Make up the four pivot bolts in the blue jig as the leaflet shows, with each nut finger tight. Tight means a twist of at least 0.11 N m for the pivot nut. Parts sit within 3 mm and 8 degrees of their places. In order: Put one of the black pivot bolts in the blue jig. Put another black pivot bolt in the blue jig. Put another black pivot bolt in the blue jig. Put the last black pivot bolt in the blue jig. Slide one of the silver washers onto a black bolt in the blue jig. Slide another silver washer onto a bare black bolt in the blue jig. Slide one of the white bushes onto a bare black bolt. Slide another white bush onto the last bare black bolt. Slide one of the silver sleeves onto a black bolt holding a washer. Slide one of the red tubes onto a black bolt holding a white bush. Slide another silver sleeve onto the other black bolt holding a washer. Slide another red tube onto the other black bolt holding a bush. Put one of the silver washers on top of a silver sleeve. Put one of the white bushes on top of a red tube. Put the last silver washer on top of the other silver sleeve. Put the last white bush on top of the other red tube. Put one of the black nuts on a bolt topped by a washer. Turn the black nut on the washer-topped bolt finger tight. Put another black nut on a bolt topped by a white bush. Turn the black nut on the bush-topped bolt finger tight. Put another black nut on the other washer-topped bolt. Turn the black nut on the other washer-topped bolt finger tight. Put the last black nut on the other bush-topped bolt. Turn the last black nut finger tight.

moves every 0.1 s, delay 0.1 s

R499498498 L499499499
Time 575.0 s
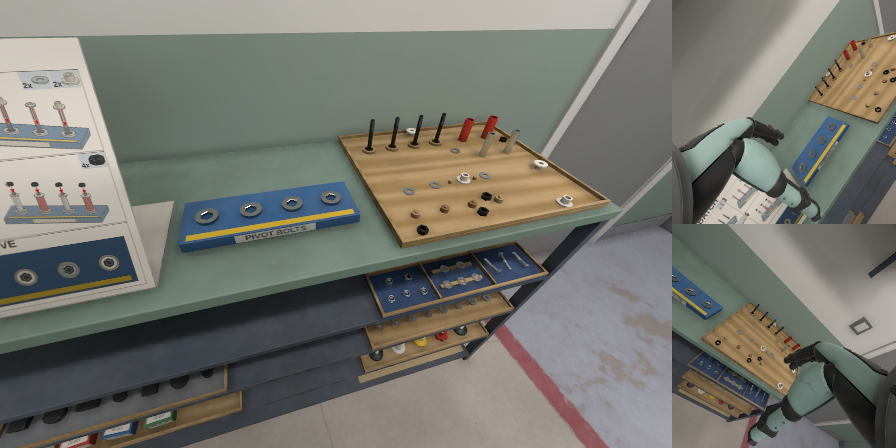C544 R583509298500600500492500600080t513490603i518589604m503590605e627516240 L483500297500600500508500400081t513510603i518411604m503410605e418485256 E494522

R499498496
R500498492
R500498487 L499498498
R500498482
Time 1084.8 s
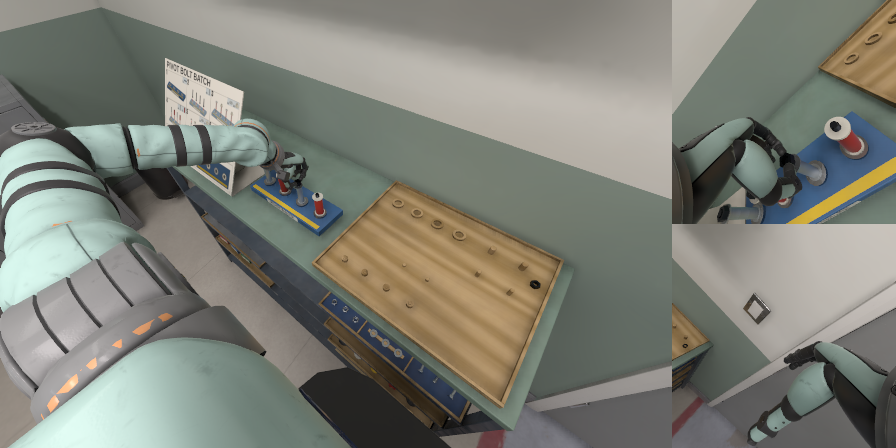C551 R627519247500600500565500576080t513490603i518589604m503590605e611518169 L470622390499600499432498427006t515475590i515449591m506464557e403550329 E540547

L499498502501544500500
L500498499500549499500m500500498
L501498498499554499500
L501498498499555499500
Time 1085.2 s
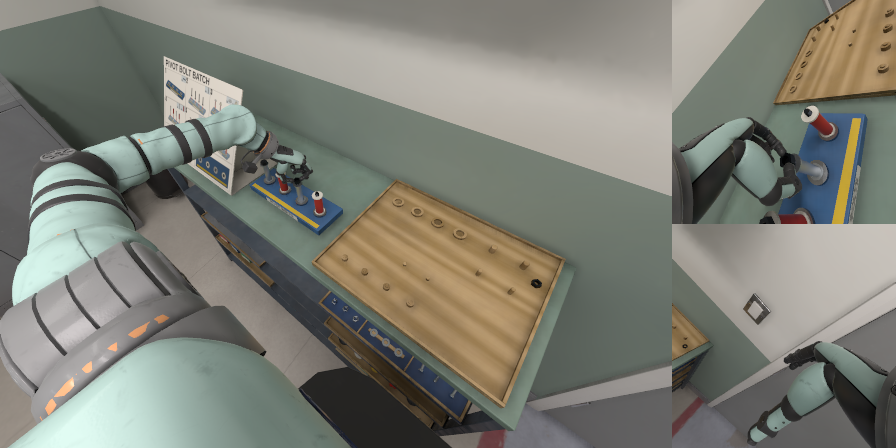C551 R627518247500600500565500576080t513490603i518589604m503590605e611518170 L469621390499600500400499492005t515474590i515449591m506464554e407566331 E540547

L502498498500554499500m500499499
L501498498500555500500
L500498498500545501500
L500498499500522502500
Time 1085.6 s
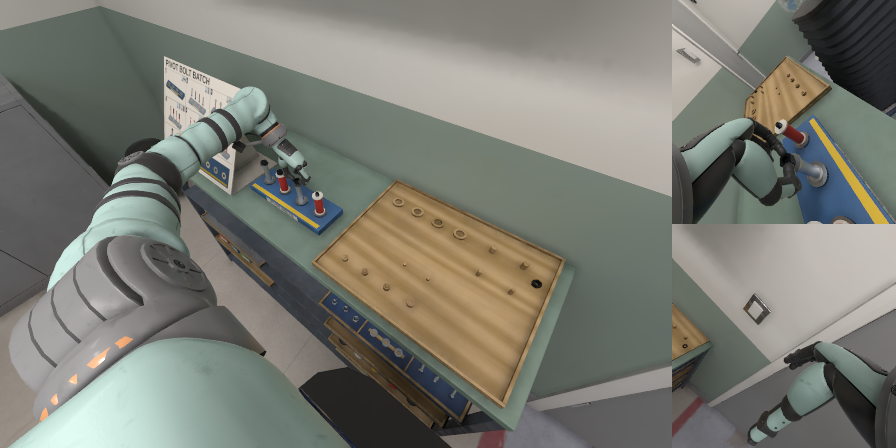C551 R627518247500600500565500576080t513490603i518589604m503590605e611518169 L470621389502600500423501564006t515474590i515449591m506463553e425571340 E540547

L500498498500506502500
hold
hold
Lt501496499i501504499
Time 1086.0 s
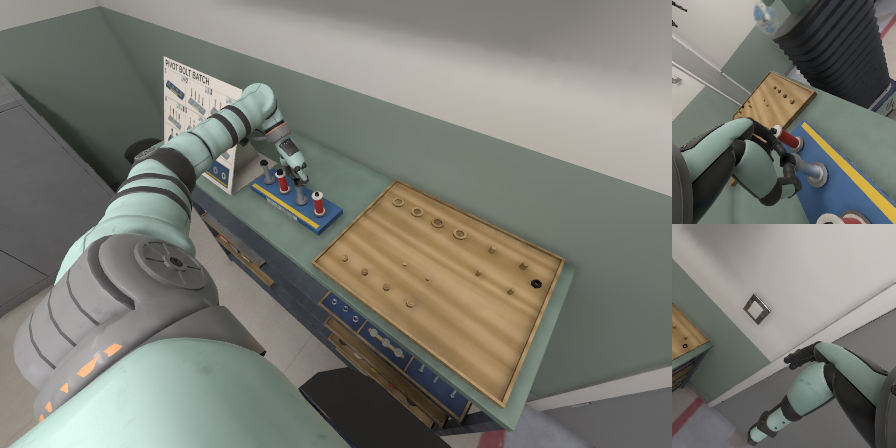C551 R627518247500600500565500576080t513490603i518589604m503590605e611518169 L470621389500600500427500568006t515474590i515449591m506463553e426571341 E540547

Lt500499500i500501500
Lt500501500i500499500
L499498499t500502500i500498500
Lt500503500i500498500
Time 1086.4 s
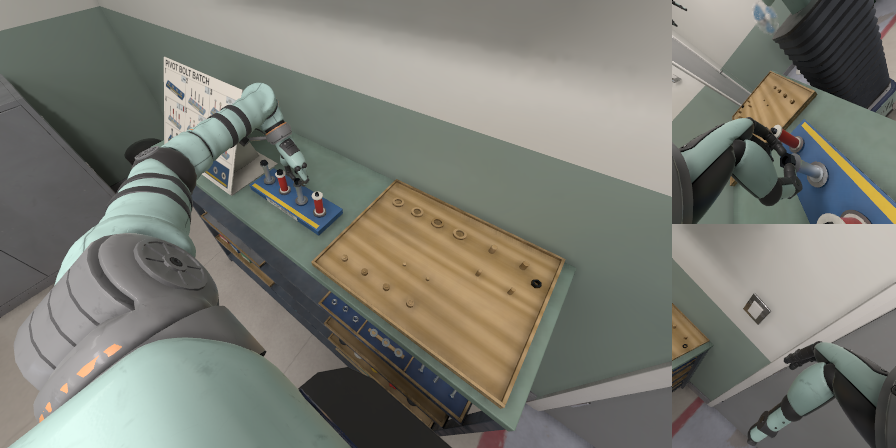C551 R627518247500600500565500576080t513490603i518589604m503590605e611518169 L470621389500600500427500568008t515476590i515447592m506463553e426571341 E540547

Li500497500
hold
hold
L500499499500491500500i499498500m500501504
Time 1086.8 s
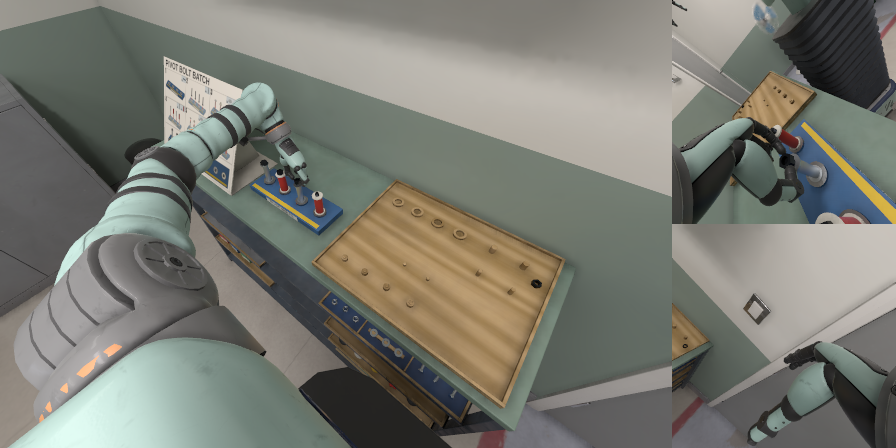C551 R627518247500600500565500576080t513490603i518589604m503590605e611518169 L470621389500600500427500568012t515478590i515445592m506463553e426571341 E540547

L500499499500470500500m500501506
L499498499500453500500m500501507
L498497500501447500500m500500505
L498498500501445499500m500500504
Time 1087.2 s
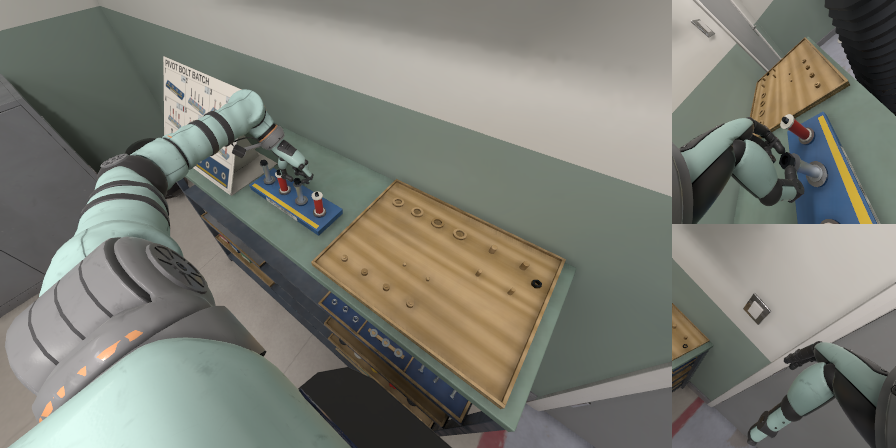C551 R627518247500600500565500576080t513490603i518589604m503590605e611518169 L470621390498600500401498513012t515478590i514443592m506464560e412568333 E540547

L499498500501445499500
L500498500501448500500
L501498499501453499500
L501498497501457498500
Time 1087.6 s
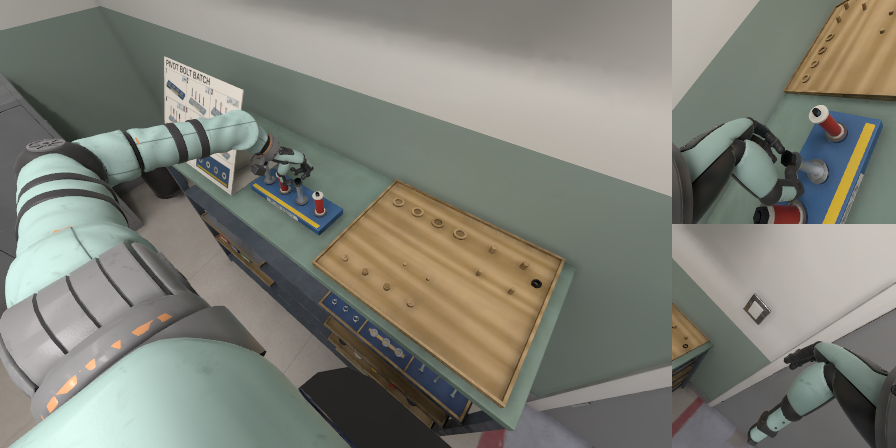C551 R627518247500600500565500576080t513490603i518589604m503590605e611518170 L469621390498600499422498438012t515478590i514443592m506464562e403553328 E540547

L500499496500457499500e497500497
L499498498500454500500e500525499
L498497501502462500500
L499497501502481500500
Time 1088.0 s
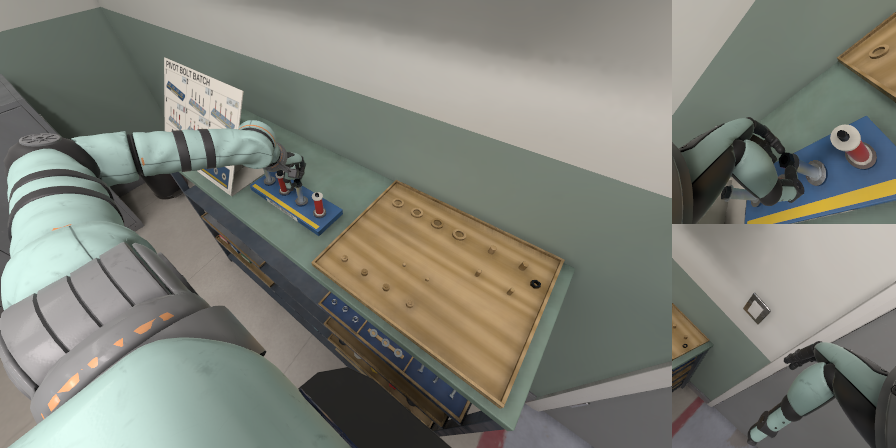C551 R627519247500600500565500576080t513490603i518589604m503590605e611518169 L469622390500600499474499404012t515478590i514443592m506464562e403557328 E540547

hold
hold
hold
Lt500495500i501505500
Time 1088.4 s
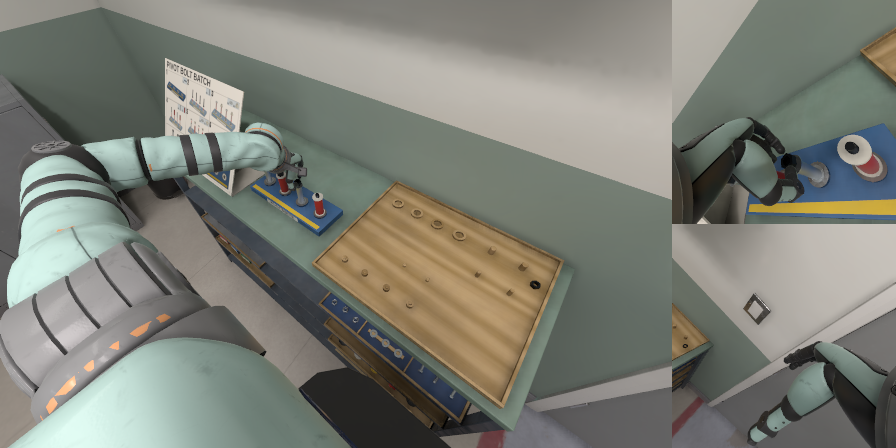C551 R627519247500600500565500576080t513490603i518589604m503590605e611518169 L469622390500600499478499402012t515478590i514443592m506464562e403558328 E540547

hold
Li501505500
Lt500499500i501505500
Lt500501500i500502499
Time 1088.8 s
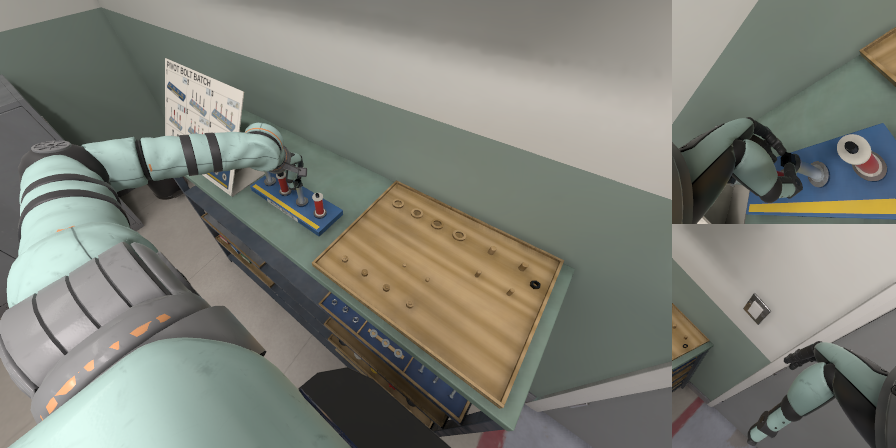C551 R627519247500600500565500576080t513490603i518589604m503590605e611518169 L469622390500600499478499402006t515474591i515448592m506464562e403558329 E540547

Lt500498498i500504497m500500498
Lt500494497i500505496m500500497
Li501505497
L500499498500511500500t500493498i501506498m500500497
L500499498500531500500m500500497
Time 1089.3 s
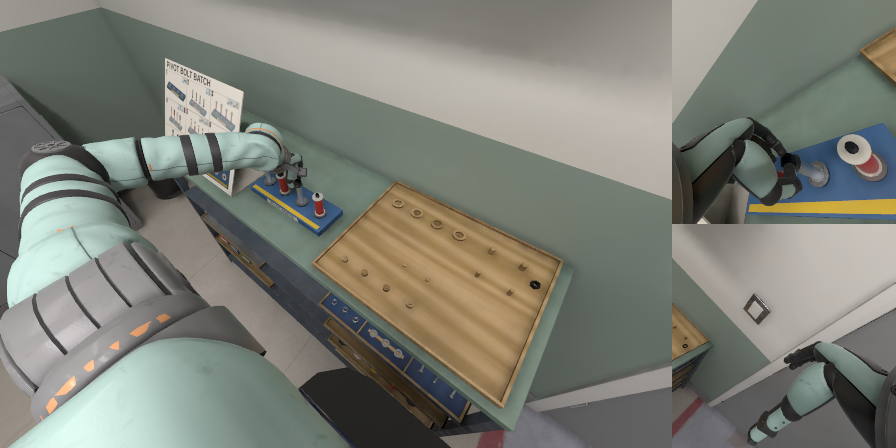C551 R627519247500600500565500576080t513490603i518589604m503590605e611518169 L469622390499600499475499403006t515475590i515449591m506464560e403557328 E540547

L500499498499542500500
L500499500500543499500t501493497m500500497
L500499501501542499500e501520500
L499499501500545499500
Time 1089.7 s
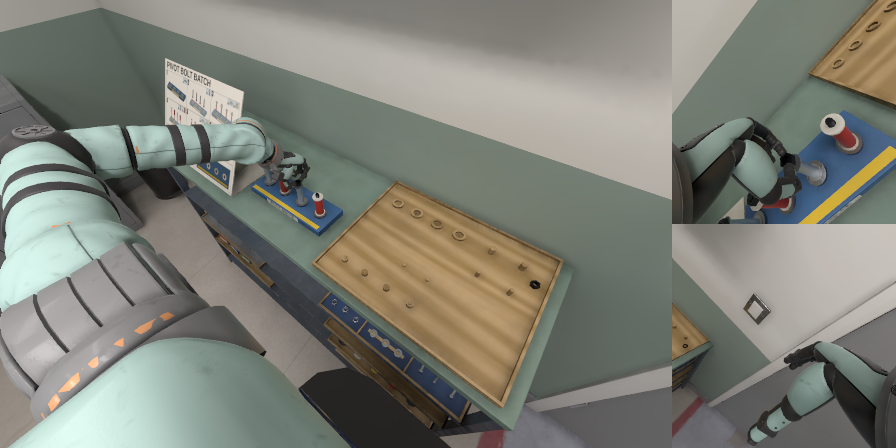C551 R627519247500600500565500576080t513490603i518589604m503590605e611518170 L470622390498600500424499434005t515474590i515449592m506464556e402556328 E540547

L500499499499551499500m500500498
L501498498500554499500
L501498498500554499500
L501499498500555500500m500499499
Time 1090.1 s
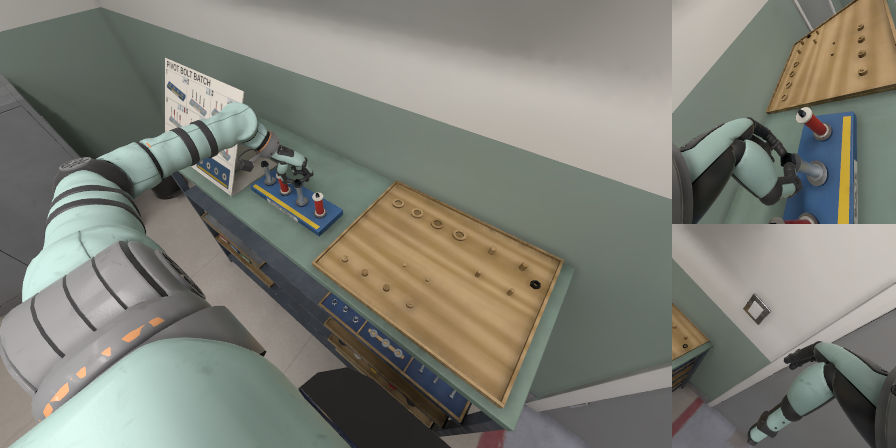C551 R627518247500600500565500576080t513490603i518589604m503590605e611518169 L470622390500600500400500506005t515474590i515449592m506464554e413570334 E540547

L501499498500555501500
L501498498500540501500
L500498499500518501500
hold
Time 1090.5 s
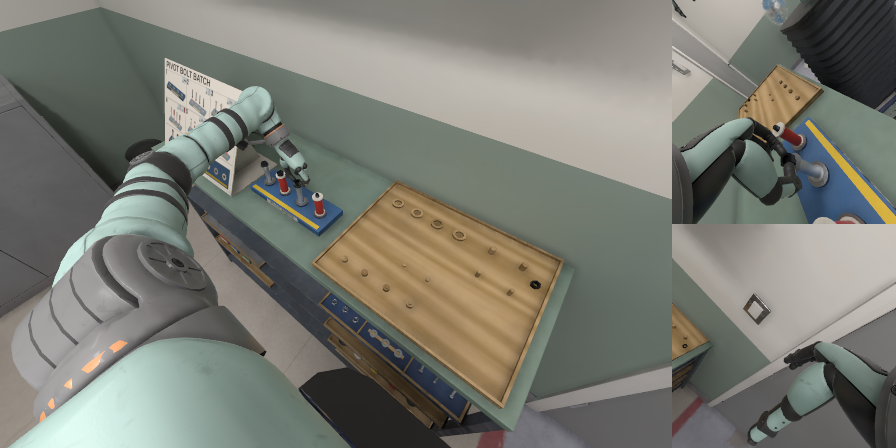C551 R627519247500600500565500576080t513490603i518589604m503590605e611518169 L470622389501600500426501567006t515474590i515449592m506463553e426572341 E540547

hold
Lt500494497m500499499
Lt500497499i501503499
Lt500500499i500500501m500501500
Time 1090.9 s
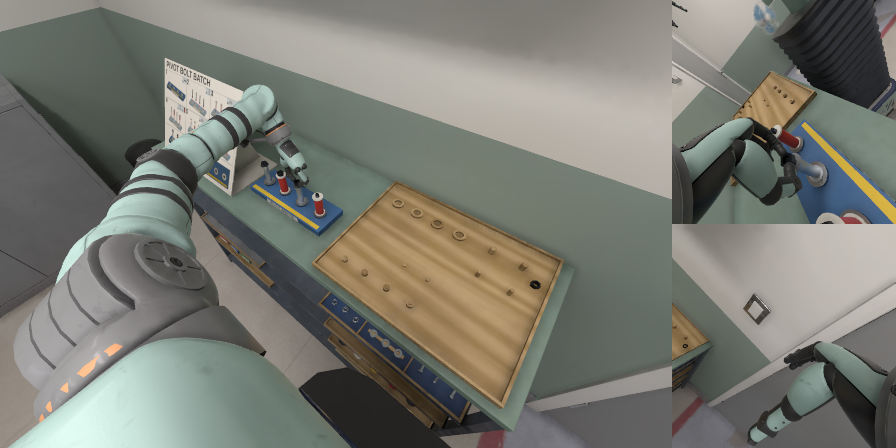C551 R627518247500600500565500576080t513490603i518589604m503590605e611518169 L470622390500600500427500568006t515474590i515449592m506462553e427572342 E540547

Lt500501500i500499500m500501501
Lt500502500i500498500
Lt500503500i500498499
Lt500504501i500496499
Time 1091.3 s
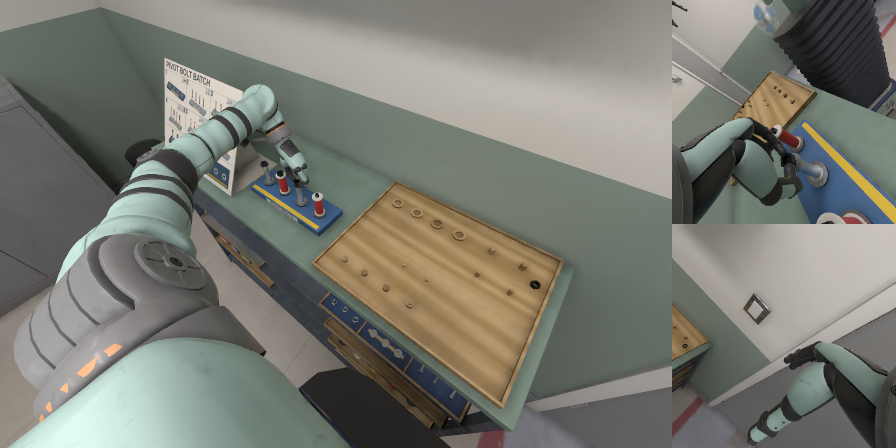C551 R627519247500600500565500576080t513490603i518589604m503590605e611518169 L470622390500600500427500568008t515476590i515447592m506463553e427572342 E540547

Lt499503500i499497500
Lt499501500i499497500m500500502
L500498499500485500500m500500505
L500498499500463500500m500501506
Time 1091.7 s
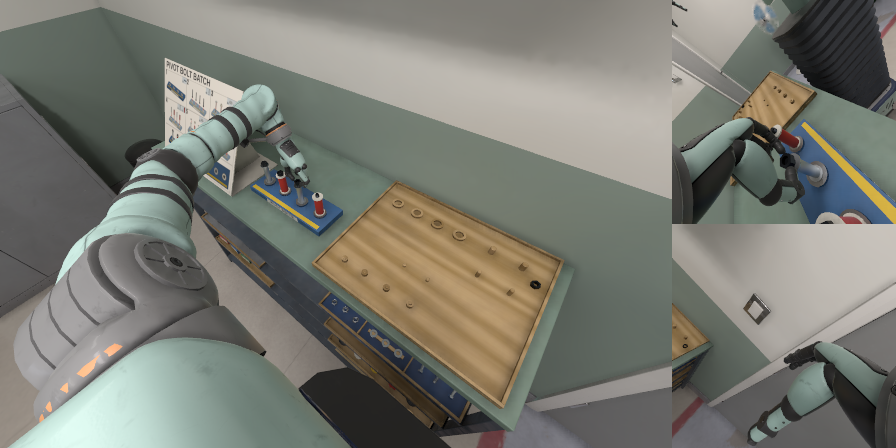C551 R627519247500600500565500576080t513490603i518589604m503590605e611518169 L470622390500600500424500565013t514479590i514443592m506463554e424572340 E540547

L498499499500450500500m500500505
L498498499500446500500m500500504
L498498499501445500500
L499499500501445500500
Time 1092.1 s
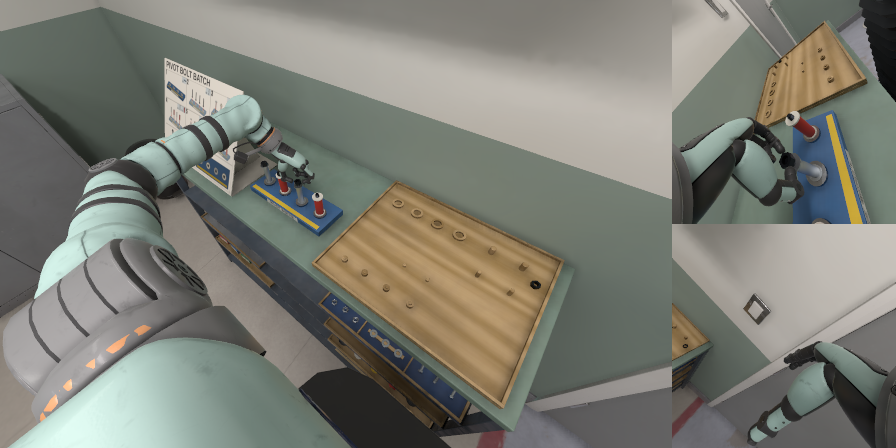C551 R627518247500600500565500576080t513490603i518589604m503590605e611518169 L470622390498600499400498495013t514479590i514443592m506464561e407566330 E540547

L500498500501449499500m499500501
L501498499501455499500
L501499497500458499500m500500501e497484498
L500499497500455499500e498511497
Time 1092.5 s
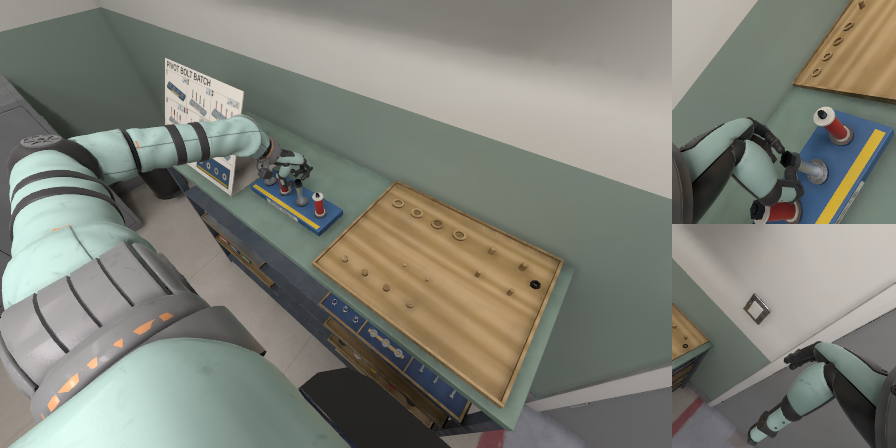C551 R627519248500600500565500576080t513490603i518589604m503590605e611518169 L470622390498600498430497429013t514479590i514443592m505464562e402553328 E540547

L498498499501452499500
L498497500503468500500
L500497500502488500500
hold
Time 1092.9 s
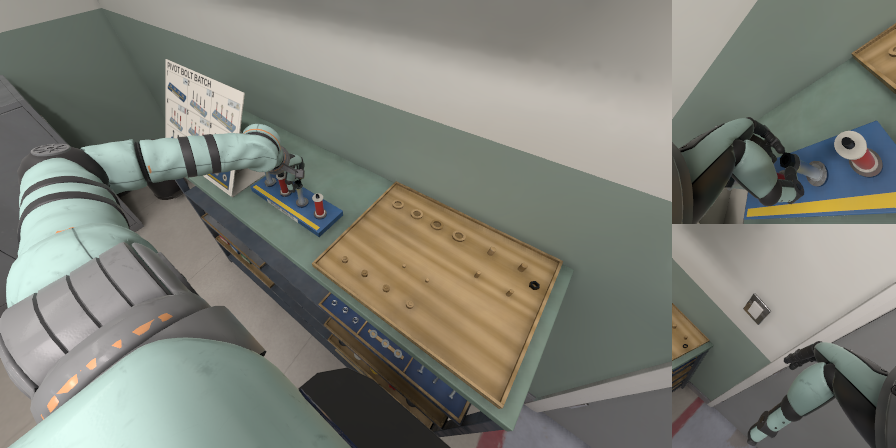C551 R627519248500600500565500576080t513490603i518589604m503590605e611518169 L470623390500600500477500403013t514479590i514443592m505464562e403560328 E540547

hold
Lt500498500i500502500
Lt501495500i501505500
hold
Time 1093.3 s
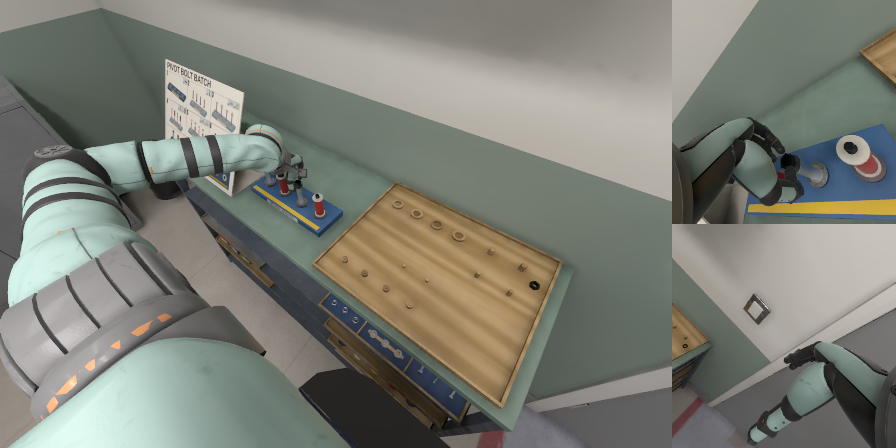C551 R627519248500600500565500576080t513490603i518589604m503590605e611518169 L470622390500600499478500402010t514477590i514445592m506464562e403560328 E540547

Li500505500
Lt500498500i500505500
Lt499502499i500501499
Lt500499499i501503498m500500498
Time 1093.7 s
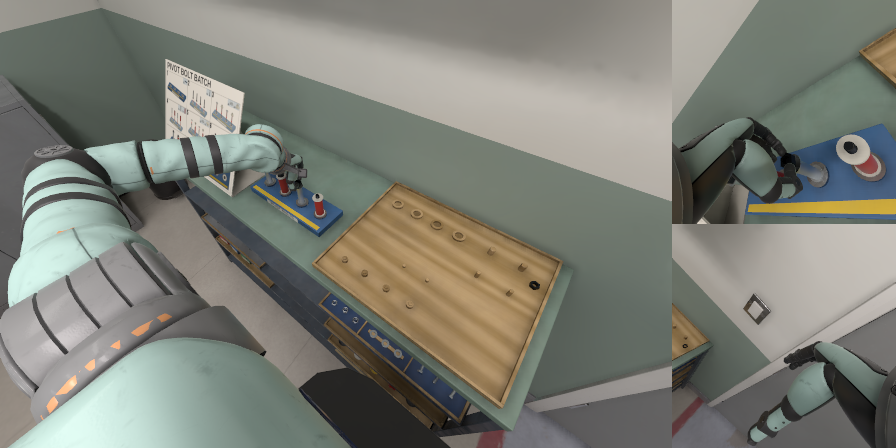C551 R627519248500600500565500576080t513490603i518589604m503590605e611518169 L470622390500600499478499402007t515475591i515449592m506464562e403560328 E540547

Lt500495498i501505497m500500497
L500499499500502500500t501494498
L500499499500519500500t501493498i501506498m500500497
L500500498499539500500m500500497
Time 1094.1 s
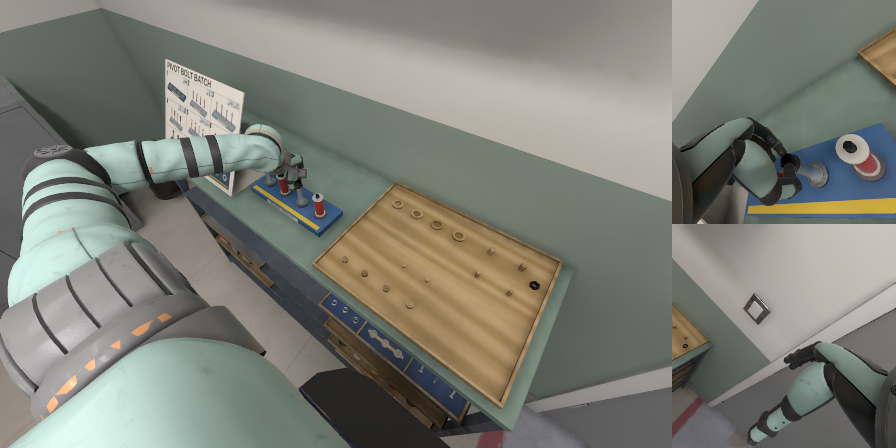C551 R627519248500600500565500576080t513490603i518589604m503590605e611518169 L470623390500600499466499406006t515475590i515449591m506463559e403558328 E540547

L500499499500546500500
L499499501501545500500i501507497m500500497e501505501
L499499501500544500500e502535498
L500499500500549499500
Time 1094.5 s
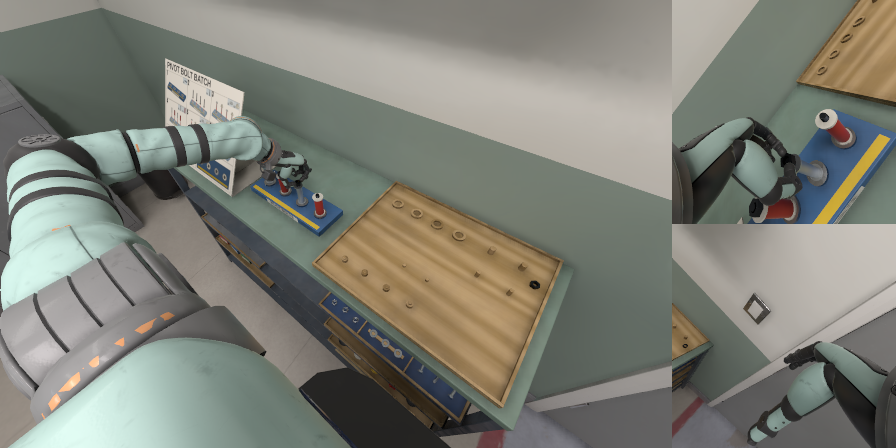C551 R627519247500600500565500576080t513490603i518589604m503590605e611518170 L470622390498600500414498449006t515475590i515449591m506463556e402560328 E540547

L501499498500554498500t500493497m500500498
L501499498499555499500
L501499498499555500500
L501499498500555500500m500499499
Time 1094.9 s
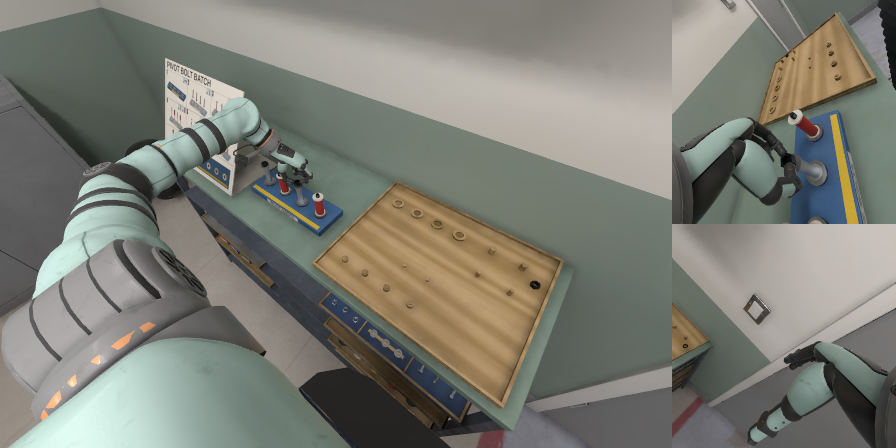C551 R627519247500600500565500576080t513490603i518589604m503590605e611518169 L470622390500600500404500530005t515474590i515449591m506463554e416572335 E540547

L501499498500547500500
L500498498500527501500
hold
hold
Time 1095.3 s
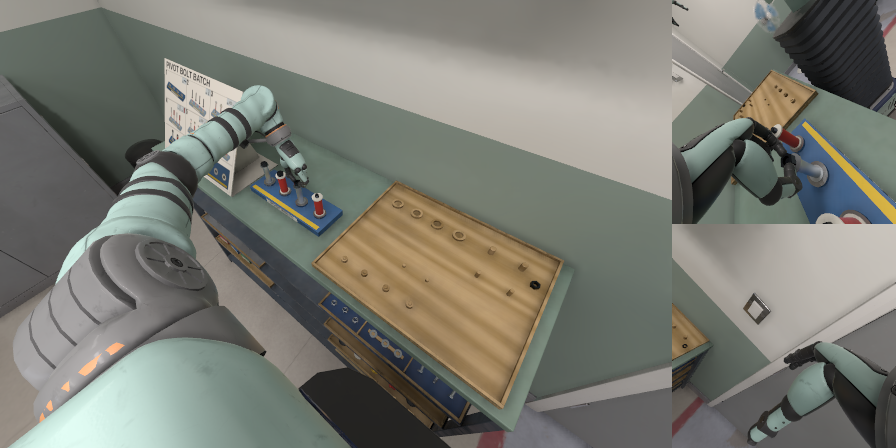C551 R627519247500600500565500576080t513490603i518589604m503590605e611518169 L470622389500600500427500568006t515475590i515449592m506462553e426572341 E540547

hold
hold
Lt500494497i501506497m500500499
Lt500497499i500503499
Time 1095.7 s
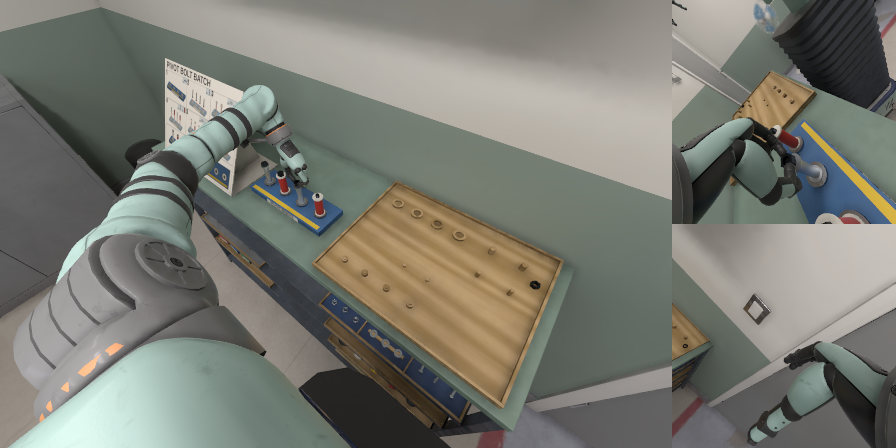C551 R627519247500600500565500576080t513490603i518589604m503590605e611518169 L470622389500600500427500568006t515475591i515449592m506462553e427572341 E540547

L500499499t500501500i500499500m500500501
Lm500500501
Lt500502500i500498500
Lt500503501i500498500
Lt500505501i500496500
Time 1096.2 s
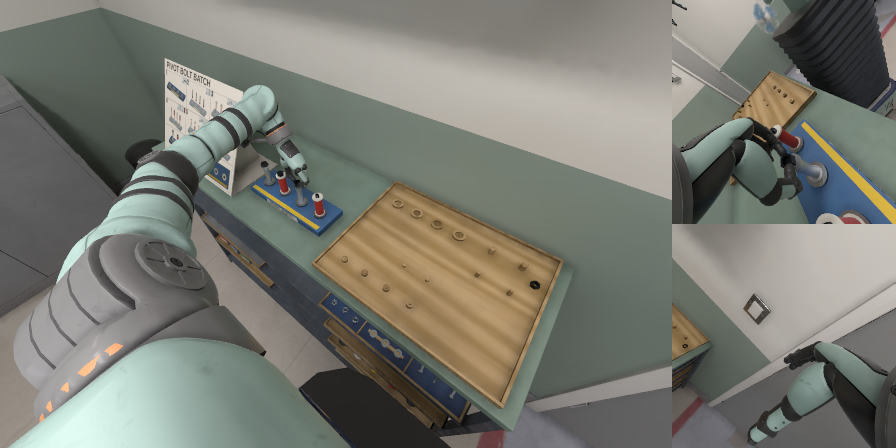C551 R627519247500600500565500576080t513490603i518589604m503590605e611518169 L470622390500600500427500568009t515476591i515447592m506462554e427572341 E540547

Lt500503500
Lt500500499i499497500m500500501
Lm500501504
Lm500500505
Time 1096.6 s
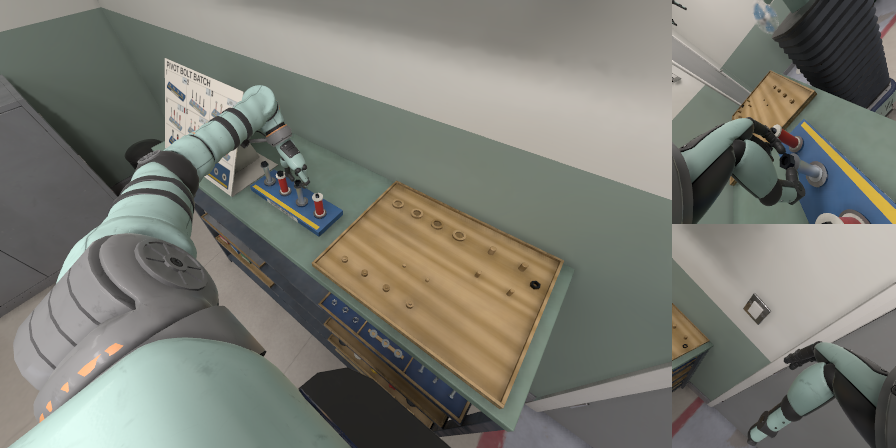C551 R627519247500600500565500576080t513490603i518589604m503590605e611518169 L470622390500600500427500568013t515479591i514444592m506462554e427572341 E540547

L500498499500483500500m500500505
L500499499500461500500m500500505
L498498500500449500500
L498497500501445499500
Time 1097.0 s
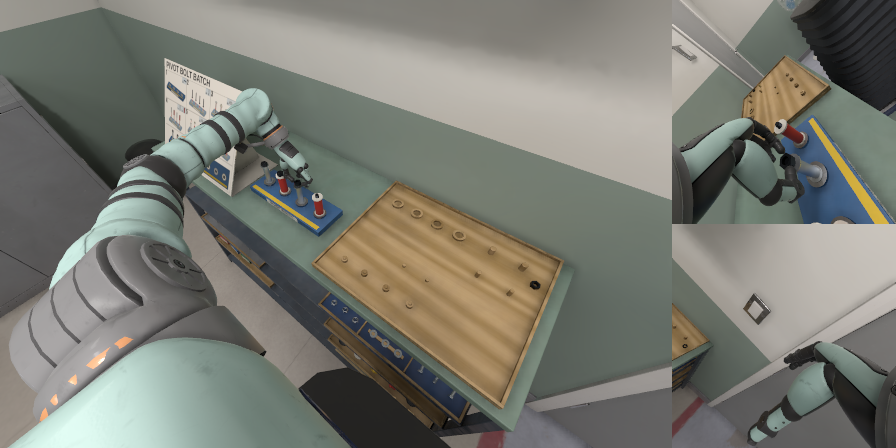C551 R627519247500600500565500576080t513490603i518589604m503590605e611518169 L470623389498600500406499535013t515478590i514443592m506463561e415572335 E540547

L499498500501445499500
L499498500501446499500
L500498500501449499500m500500501
L501498499501454499500
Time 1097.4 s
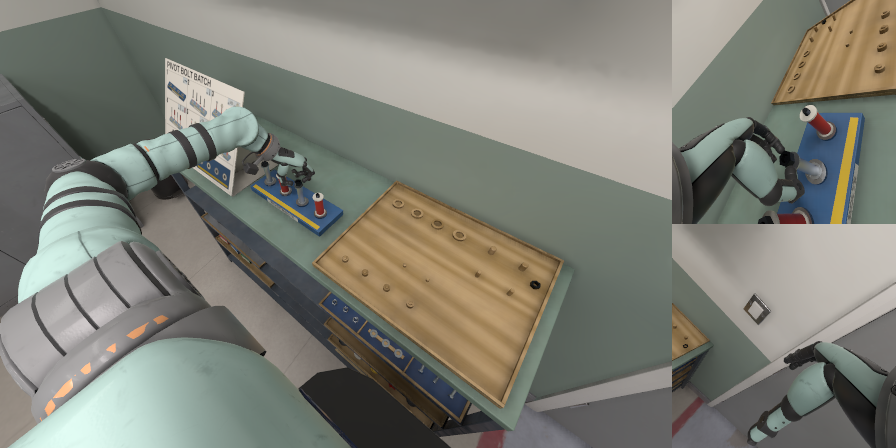C551 R627519247500600500565500576080t513490603i518589604m503590605e611518169 L469623390498600499411498454012t515478590i514443592m506463562e403559328 E540547

L501498497500456499500e497490498
L500499497500453499500
L499498500502454499500
L500496501502472500500
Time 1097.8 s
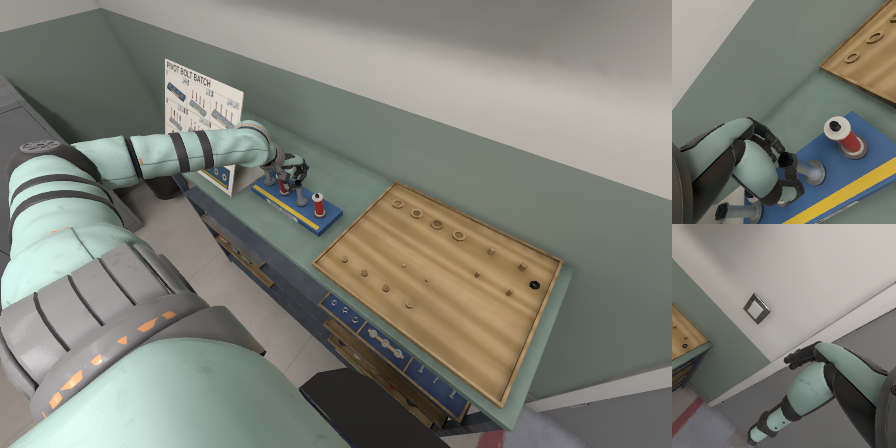C551 R627519248500600500565500576080t513490603i518589604m503590605e611518169 L469623390500600498463498407012t515478590i514443592m506463563e403560328 E540547

hold
L500499499501499500500
hold
hold
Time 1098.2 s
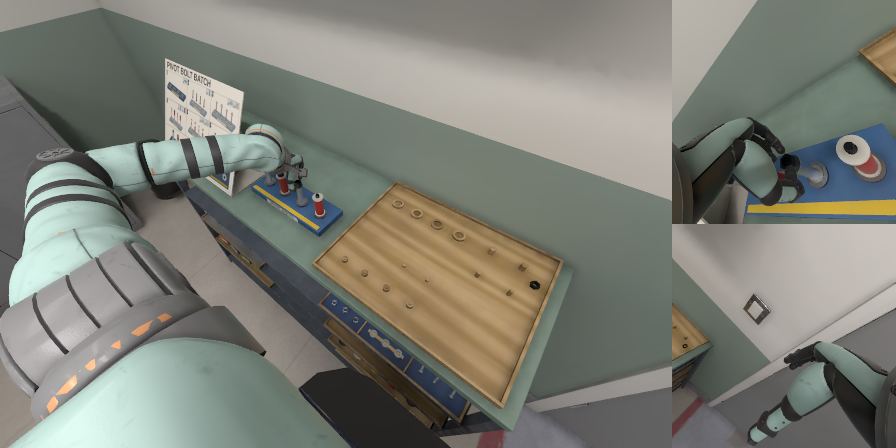C551 R627519248500600500565500576080t513490603i518589604m503590605e611518169 L470623390500600500478500402012t515478590i514443592m506463563e403561328 E540547

Lt500497500i501504500
Lt500495500i501505500
Li501505500
Li500505500
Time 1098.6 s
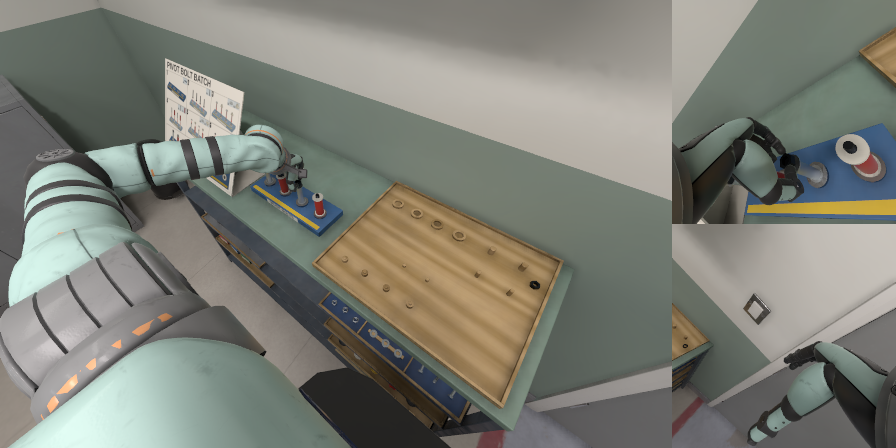C551 R627519247500600500565500576080t513490603i518589604m503590605e611518169 L470623390500600500478500402008t515475590i515447592m506463563e403561328 E540547

Lt500502500i500501499
Lt500500499i501503498m500500499
Lt500496498i501505497m500500497
Lt500494497i501506497
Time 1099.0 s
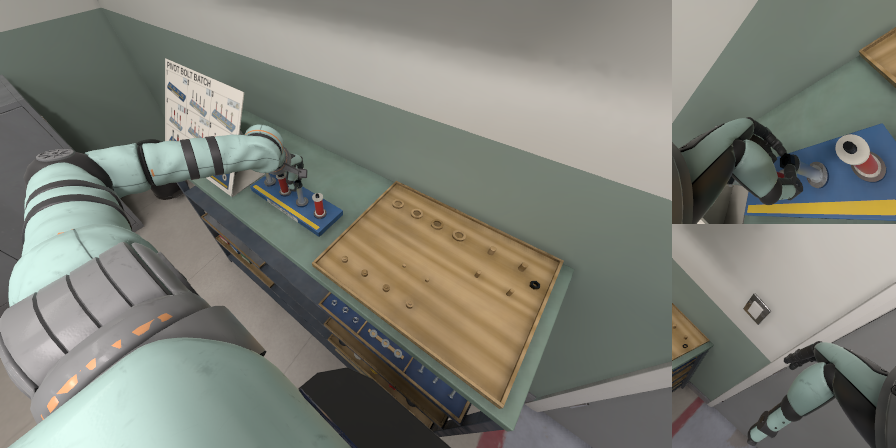C551 R627519247500600500565500576080t513490603i518589604m503590605e611518169 L470623390500600500478500402007t515476590i515449591m506463562e403561328 E540547

L500498499500505500500m500500497
L500498498499523500500t501493498i501506498m500500497
L500499498499541500500e495484497
L499499500500546500500m500500497
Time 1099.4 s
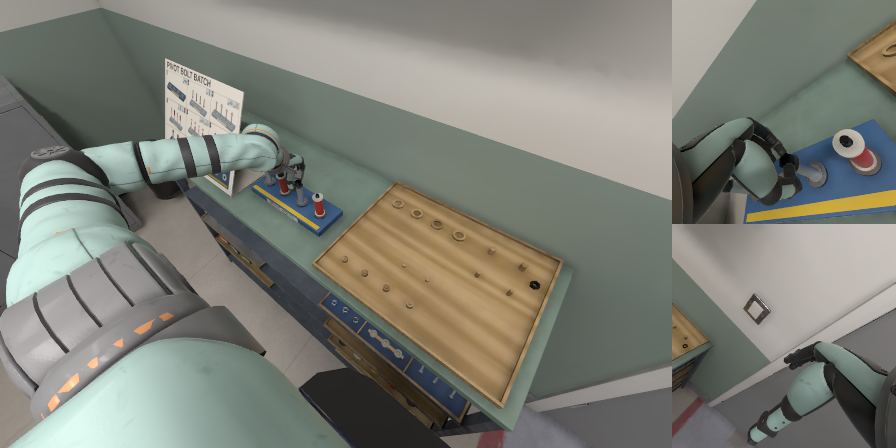C551 R627519247500600500565500576080t513490603i518589604m503590605e611518169 L470623390499600498455498411006t515475590i515449591m506463558e402557327 E540547

L499498501501545500500
L500498501501547499500
L501498500500551499500m500500498
L501498498499555499500
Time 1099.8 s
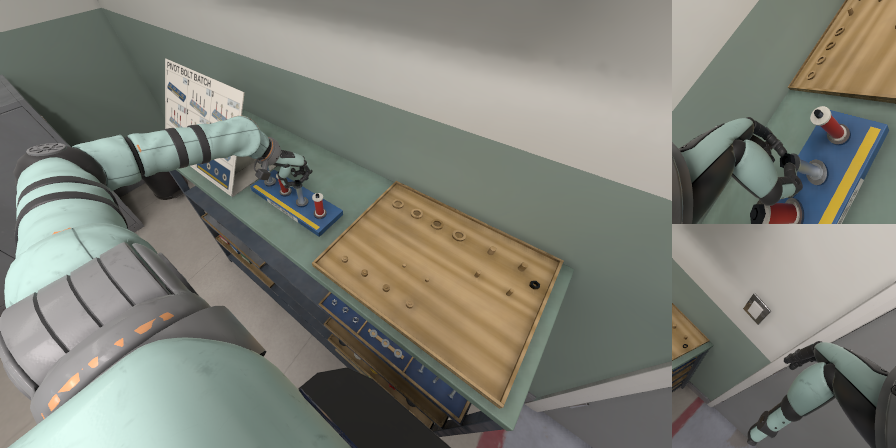C551 R627519248500600500565500576080t513490603i518589604m503590605e611518169 L470623390498600500407498463006t515475590i515449592m506463556e405565329 E540547

L501499498499555499500
L502499498500555499500m500499498
L501498498500555500500
L500498498500543501500
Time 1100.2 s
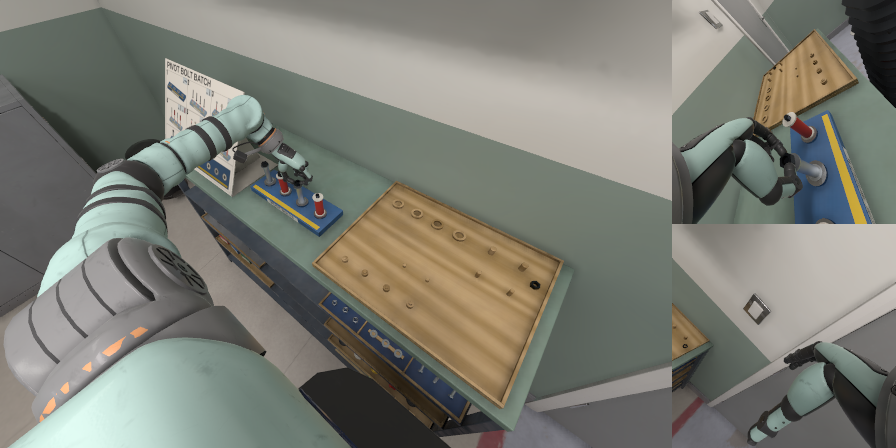C551 R627519248500600500565500576080t513490603i518589604m503590605e611518169 L470623390500600500410500545006t515474590i515449592m506462554e422572339 E540547

L501498499500520501500
L500498499500505501500
L499498498500501500500
hold
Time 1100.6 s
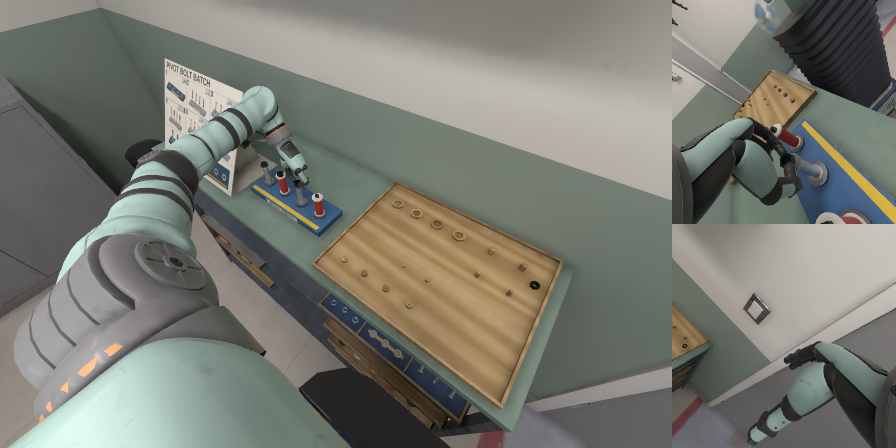C551 R627519247500600500565500576080t513490603i518589604m503590605e611518169 L470623390500600500426500568006t515475591i515449592m506462553e427572341 E540547

hold
Lt500496498i501504498
L500498499t500499500i500501500
Lt500501500i500499500
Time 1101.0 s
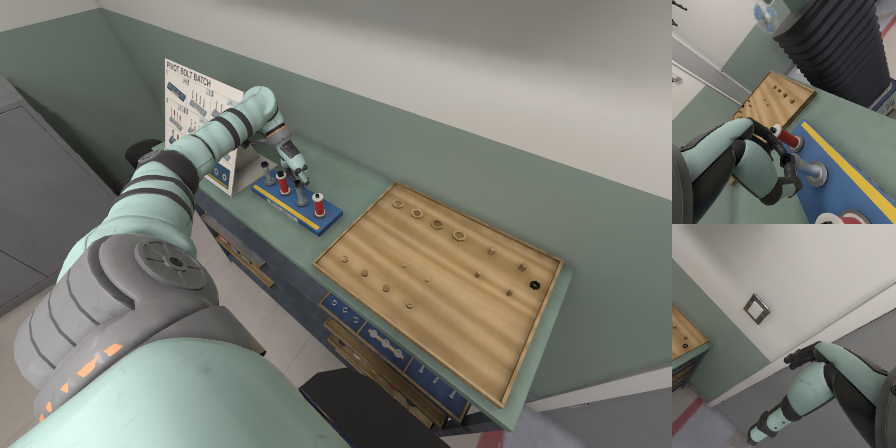C551 R627519247500600500565500576080t513490603i518589604m503590605e611518169 L470623390500600500427500568006t515475590i515449592m506462553e427572342 E540547

Lt500502500i500498500
Lt500503500i500498499
Lt500503501i500497500
Lt500503500i500497500
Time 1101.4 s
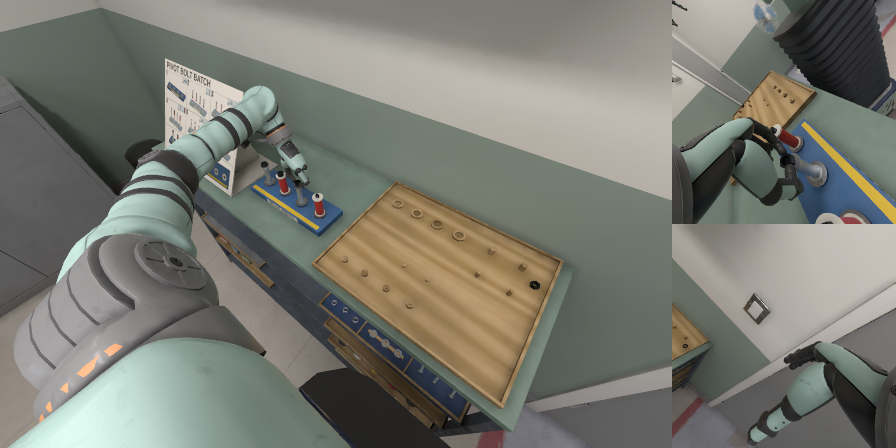C551 R627519247500600500565500576080t513490603i518589604m503590605e611518169 L470623390500600500427500568011t515478591i515446592m506462553e427572342 E540547

Lt500501500
Li499498500m500501504
Lt499499500m500502506
L500499499500490500500m500501507
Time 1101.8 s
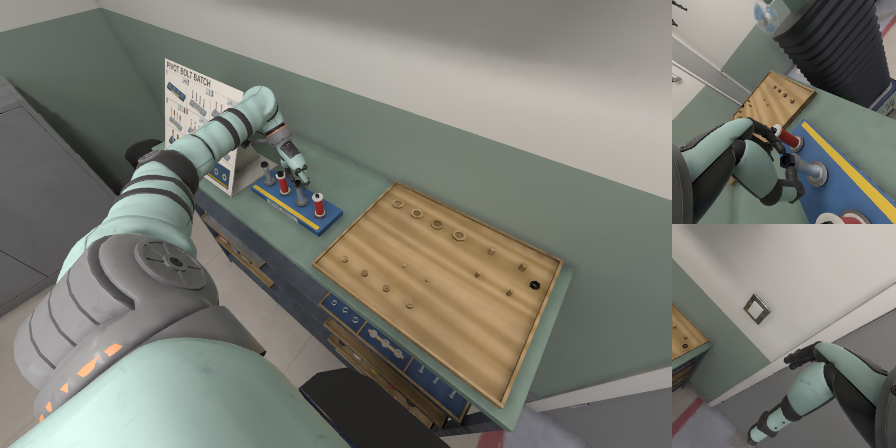C551 R627519247500600500565500576080t513490603i518589604m503590605e611518169 L470623390500600500427500568013t515479591i514444592m506463556e427572342 E540547

L500499499500468500500m500500505
L498498499500451500500m500500504
L498498499500446500500
L498498500501446500500
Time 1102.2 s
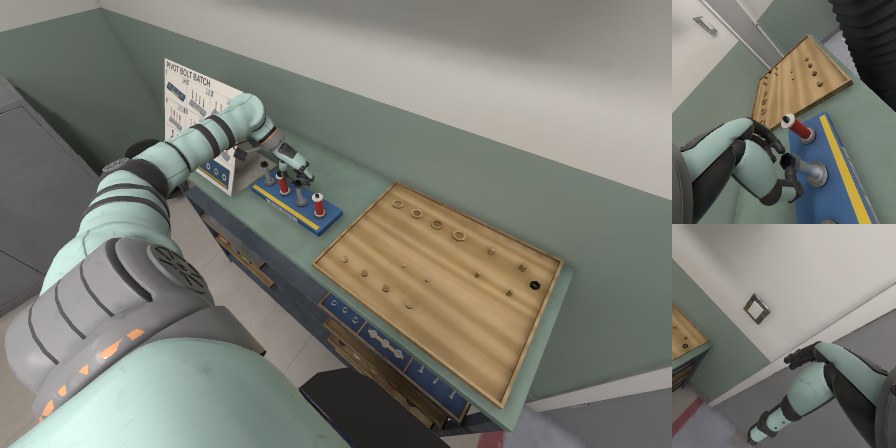C551 R627519247500600500565500576080t513490603i518589604m503590605e611518169 L470623390499600499401499510012t514478591i514443592m506464562e412570333 E540547

L498498500501446500500
L499498500501448499500
L500499499501452499500
L501499497500456499500e497480499
